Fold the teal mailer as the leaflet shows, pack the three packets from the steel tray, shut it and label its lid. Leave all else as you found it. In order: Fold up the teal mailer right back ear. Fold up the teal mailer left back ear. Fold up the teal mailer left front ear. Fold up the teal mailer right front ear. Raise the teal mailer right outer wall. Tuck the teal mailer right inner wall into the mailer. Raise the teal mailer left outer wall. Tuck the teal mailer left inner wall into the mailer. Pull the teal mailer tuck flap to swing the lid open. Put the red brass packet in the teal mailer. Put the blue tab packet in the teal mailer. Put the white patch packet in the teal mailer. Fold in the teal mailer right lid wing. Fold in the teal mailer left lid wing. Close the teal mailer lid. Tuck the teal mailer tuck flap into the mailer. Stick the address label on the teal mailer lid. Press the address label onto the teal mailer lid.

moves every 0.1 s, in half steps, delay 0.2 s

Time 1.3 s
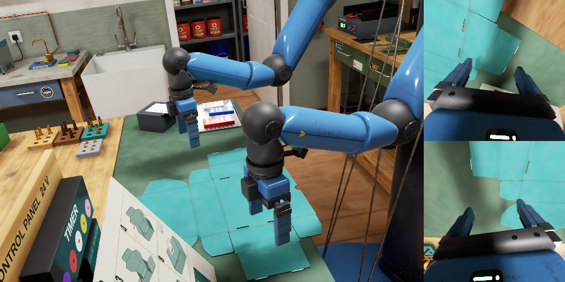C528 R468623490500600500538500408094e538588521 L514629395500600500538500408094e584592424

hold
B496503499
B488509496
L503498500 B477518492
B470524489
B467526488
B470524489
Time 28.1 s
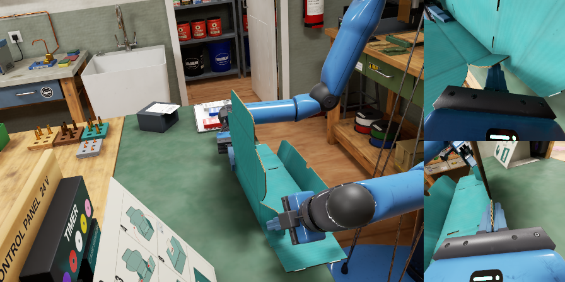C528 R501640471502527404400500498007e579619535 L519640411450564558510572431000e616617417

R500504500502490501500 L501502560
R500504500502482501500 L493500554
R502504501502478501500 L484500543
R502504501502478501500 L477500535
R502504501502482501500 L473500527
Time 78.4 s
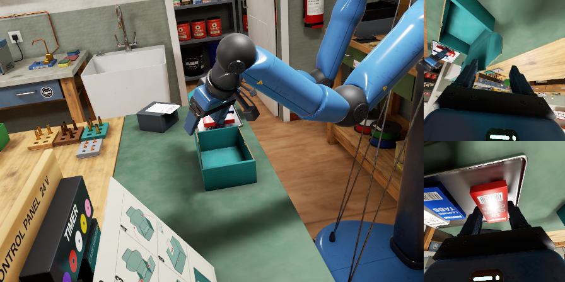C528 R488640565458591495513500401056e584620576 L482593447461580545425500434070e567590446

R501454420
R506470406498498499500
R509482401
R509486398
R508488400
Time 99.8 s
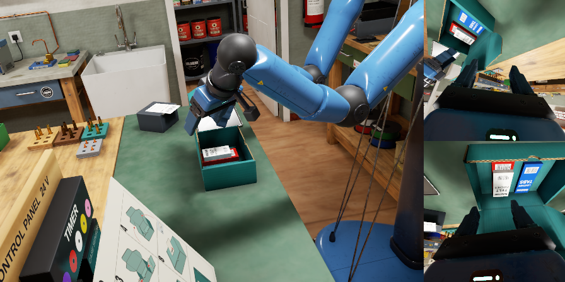C528 R488616512458588479542498409070e571610556 L483593447460580546425500434070e567590446

R470442569494442508500
R459434544493442510500
R444426519493442510500
R439424503494446508500
R462450498497466505500
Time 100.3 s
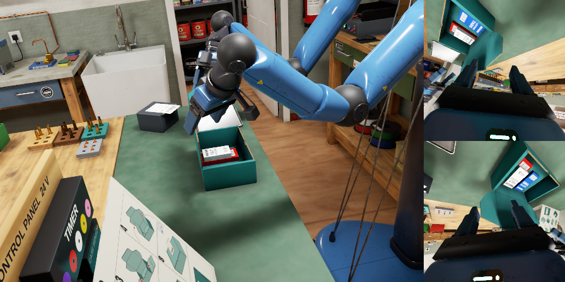C528 R478599529470582451584499446070e555602569 L482593447460580545425500434070e567590446

R488484499
hold
R503498500
hold
hold
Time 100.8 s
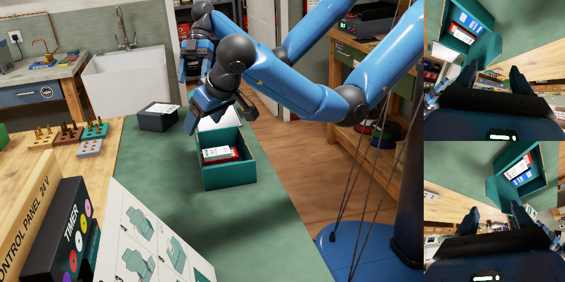C528 R473593528476581446591500459070e548595570 L482593447460580546425500434070e567590446

hold
R498502499
hold
hold
hold
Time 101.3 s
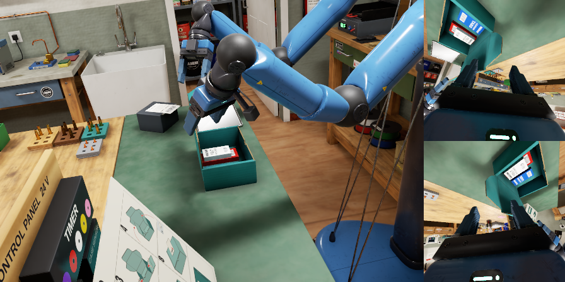C528 R472593528476581446591500459070e548595570 L482593447461580546425500434070e567590446

R496522485 L496526512497502498500
R489548470500500500460 L491552526495504497460
R487554466500500500460 L486556530498504499460
R491548469500500500460 L483546527500502500460
R498534479 L493534520
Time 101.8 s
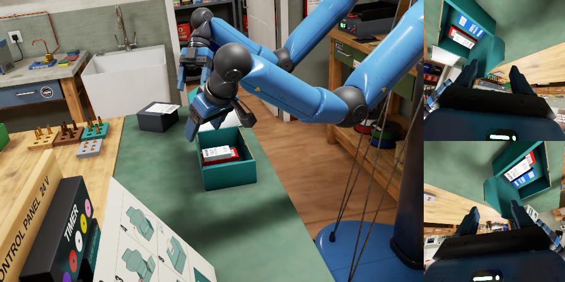C528 R471601523476581446591500459070e551597568 L480601452463581545423500436070e568592450

R507516490500500500460 L503518512500500500460
R512504497499500502460 L510506507499500502460
R514502500499500502469 L515500503499500502461
R514502500 L513500502
R508504503501504498500 L507500500500496500500
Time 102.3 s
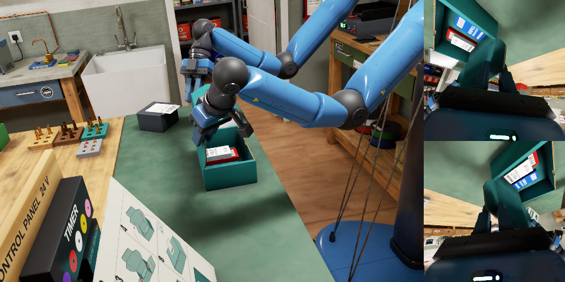C528 R472606520476580446591500460006e553600567 L481606455463581545423499437011e570595452

R506504502501520498500 L506500499501478498500
R510504500501540498500 L509500504500460500500
R513504495501558498500 L511500508500442500500
R516504492501570498500 L512500514500430500500
R521508488498578506500 L516504519501424508500
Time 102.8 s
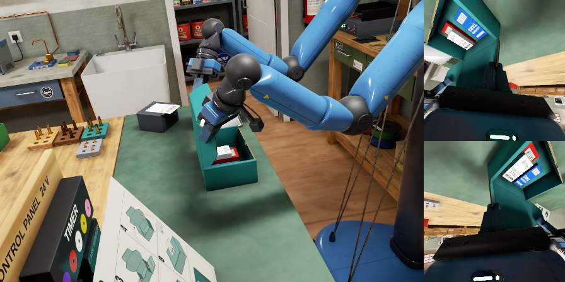C528 R475606518462580454577500437002e560605564 L484606457452581533443500418006e576602457

R527510487494580515500 L521506522502422518500
R530514485489578522500 L524510525506422526500
R529518484484574526500 L523514526507426532500
R529522487482562529500 L524518522508440537500
R528524488481546533500 L523522516508454540500
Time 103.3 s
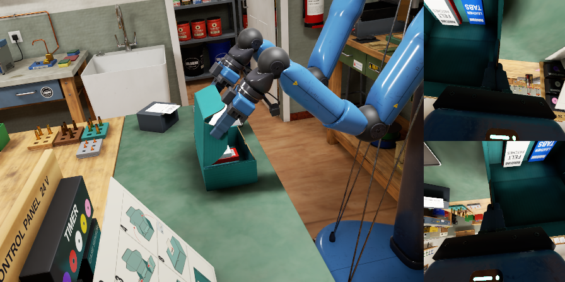C528 R482608515426567490514500401002e580615557 L490608463428569490514500401006e595617472

R529530494484528540500 L525528513505472545500
R530534499487514542500 L527532510501486547500
R530536502493504544500 L528536505496496546500
R526538504497498545500 L525538503492500546500
R521538505505492545500 L520538500487506542500
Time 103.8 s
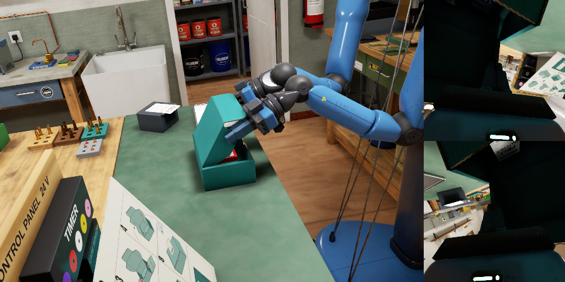C528 R490615514405531502493484401002e600623566 L497615466409532473533515407005e625625475

R515534506511490540516 L516536499482512536500
R509522504508492523500 L510524500488510521500
hold
R500502500
hold
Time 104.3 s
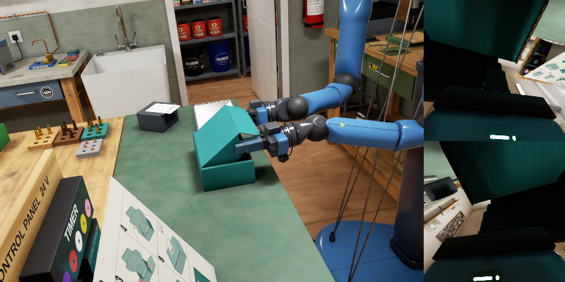C528 R494622515400503495505488401017e609625574 L501621466403504478523512403002e638626474

hold
R503500500
R512498504506496502500
R524498507512490501500
R543496511516488494500
R554492517518488486482
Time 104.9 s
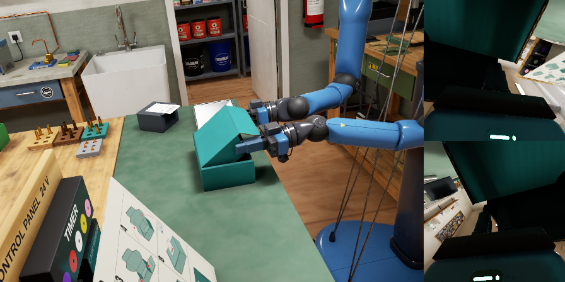C528 R496622516400503493506491401018e612625577 L501621466403504477523512403002e638626474

R532486528513492472500
R503480537508498461500
R491478540507500456500
R479474529506500450500
R463464510508500441500
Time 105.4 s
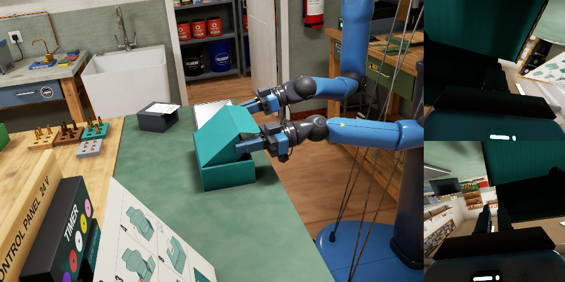C528 R504618523405528488513500401012e615626580 L501621466403504477523512403002e638626474

R454460492508500437500
R445466473509498435500
R442474461508500437500
R447482447506500443500
R455490433503498451500
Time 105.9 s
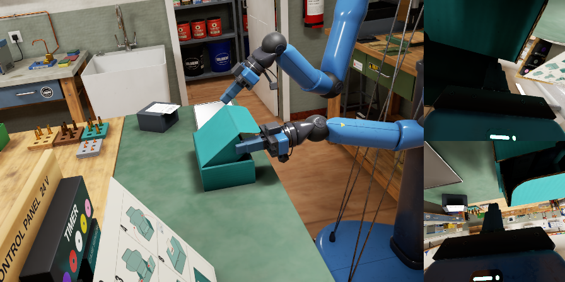C528 R492609522435576491514500401000e577614557 L501621466403504477523512403002e638626474

R469506416501498454500
R484522405500498458500
R494524419503500465500
R497518446505500472500
R498514462505500476500
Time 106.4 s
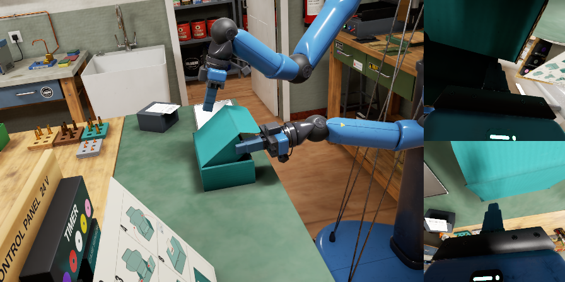C528 R483610501476597493515497401000e555590541 L501621466403504477523512403002e638626474

R497514463505500476500
R497512463506500477500
R500512466505500479500
R511522481502502487500
R521528498
